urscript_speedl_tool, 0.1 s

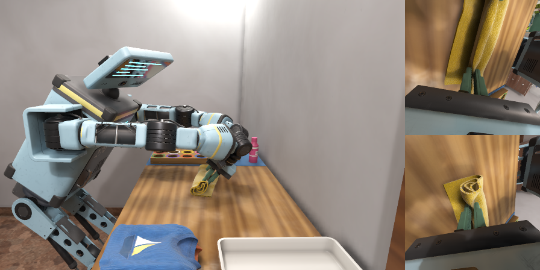R 23 415 1014, -58 79 18, -79 -60 7, 8. L 41 418 1159, -60 80 -7, -80 -60 7, 7. Base. Camera 455, 0 22 98, 100 -2 0

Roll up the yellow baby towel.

speedl(in_tool([-0.003, -0.024, -0.014, 0.18, 0.00, -0.03]), a=5) # right
rq_move(245) # right
speedl(in_tool([0.004, -0.032, -0.014, 0.14, 0.02, 0.03]), a=5) # left
rq_move(245) # left
set_base([0.000, 0.000, 0.00])
